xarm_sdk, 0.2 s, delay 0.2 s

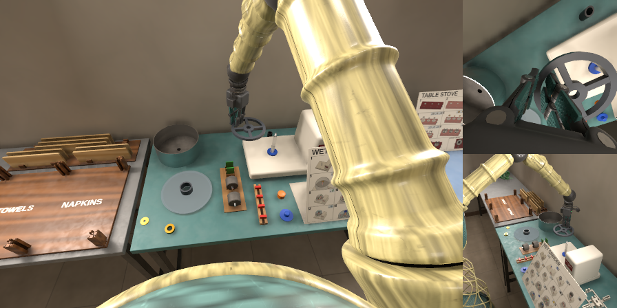R 878 -120 1041, 1 1 -100, -71 -71 -1, 16. Base. Camera 130 -9 1613, 68 -8 -72, -12 -99 0
arm.set_servo_cartesian([877.8, -120.3, 1040.7, -179.2, 0.2, -45.1])
arm.set_gripper_position(119)
base.move(0.0, 0.0, 0.0)

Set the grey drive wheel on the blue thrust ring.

arm.set_servo_cartesian([848.1, -207.6, 1071.9, -179.7, 0.4, -45.2])
arm.set_gripper_position(3)
base.move(0.2, 0.0, 0.0)
